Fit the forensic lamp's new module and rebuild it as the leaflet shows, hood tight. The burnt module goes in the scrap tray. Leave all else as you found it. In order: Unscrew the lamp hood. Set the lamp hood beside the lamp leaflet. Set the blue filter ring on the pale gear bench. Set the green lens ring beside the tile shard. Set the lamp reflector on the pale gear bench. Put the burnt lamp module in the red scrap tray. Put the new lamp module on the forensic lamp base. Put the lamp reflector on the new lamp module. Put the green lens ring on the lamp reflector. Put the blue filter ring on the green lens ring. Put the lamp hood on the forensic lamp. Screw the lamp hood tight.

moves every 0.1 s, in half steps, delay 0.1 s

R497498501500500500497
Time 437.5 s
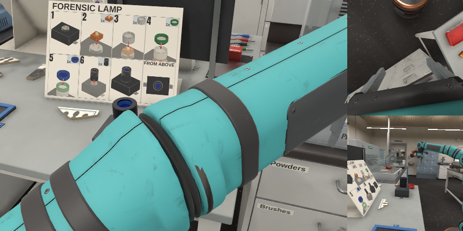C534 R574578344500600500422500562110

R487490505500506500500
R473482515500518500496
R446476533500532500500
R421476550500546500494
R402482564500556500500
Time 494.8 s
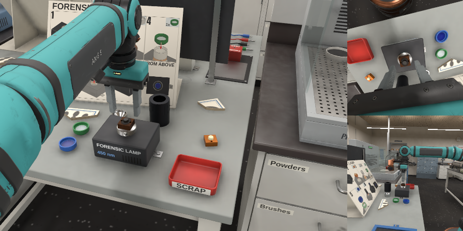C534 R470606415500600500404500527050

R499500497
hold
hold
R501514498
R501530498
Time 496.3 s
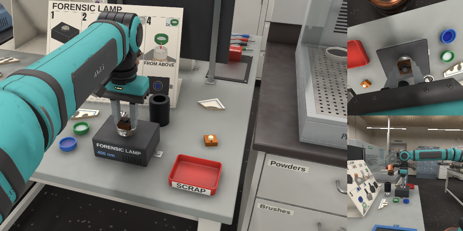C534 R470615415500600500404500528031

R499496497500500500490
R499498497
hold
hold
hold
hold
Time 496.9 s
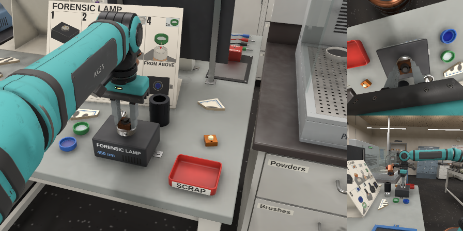C534 R470615415500600500404500528031

hold
R499484497
R502472497
R507464493
R519464486
R542470471500502500500
R567478456
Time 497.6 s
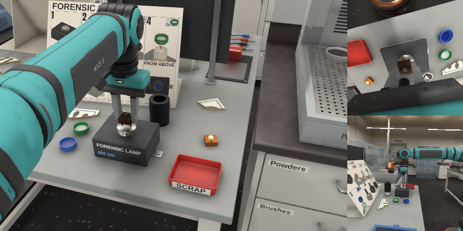C534 R472610415500600500404500528031

R586490443
R596500435501502498500
R600510433
R602516434
R599524437500502500500
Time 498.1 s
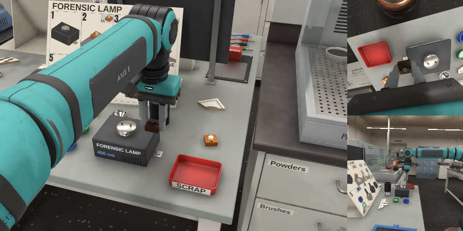C534 R490609403500600500404500529031

R595530439
R581542446
R564548457
R538548473
R518540488
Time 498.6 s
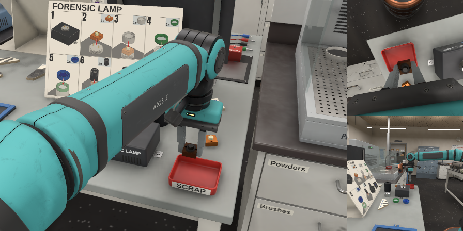C534 R510617391499600501405499530031

R502524497
R498510499
hold
hold
hold
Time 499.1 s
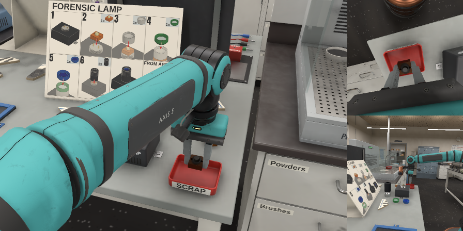C534 R512622389500600500405500530031

hold
hold
R498498499
R497498501
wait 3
R499512497
R499528497
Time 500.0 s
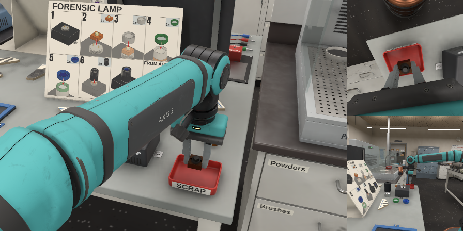C534 R512623389500600500405500530031

R499540497
R498540499
R498534499
R498524499
R499512497
